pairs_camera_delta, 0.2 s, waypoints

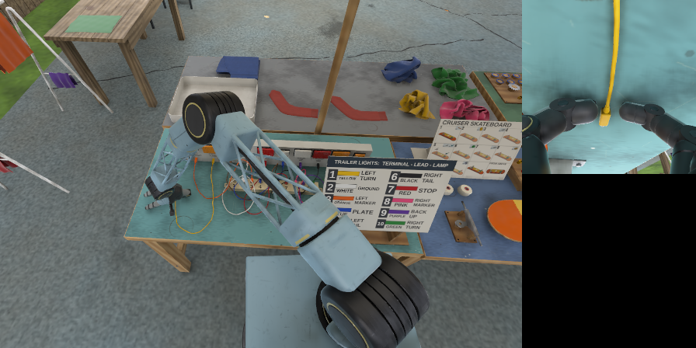R -414 111 1192, -13 24 96, -97 16 -17, 23, tips 0 -24 158, 30 125 157, 0 22 160, -30 125 157. Base. Head -2 57. Camera 1912, 0 -55 -83

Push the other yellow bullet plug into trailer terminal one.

position x=+0 y=+0 z=+2 rotation rx=+0.0 ry=-0.1 rz=+0.0 grip=-9 thumb thumb_x=+0 thumb_y=+3 thumb_z=+0 index index_x=+0 index_y=-1 index_z=+0 middle middle_x=+0 middle_y=-5 middle_z=+0 ring ring_x=+0 ring_y=+1 ring_z=-1 | base forward=+0 left=+0 turn_left=+0.0 | head pan=-0.1 tilt=+0.0
